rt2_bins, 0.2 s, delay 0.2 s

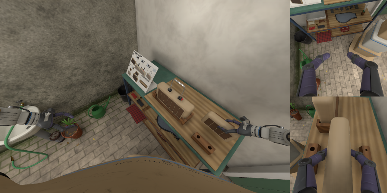R 357 -510 955, 52 42 -75, 63 -78 0, 50, tips 0 -33 145, 0 34 146. L 311 451 1037, 29 -50 -82, -87 -50 0, 45, tips 0 31 146, 0 -31 146. Base. Head 2 52. Camera 88 2 1588, 61 2 -79, 3 -100 0

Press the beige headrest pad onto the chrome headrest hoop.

0 139 137 163 128 128 128 184 128 128 128 128 128 128 128 128 128 128 128 128 162 128 128 128 128 128 128 128 128 128 128 128
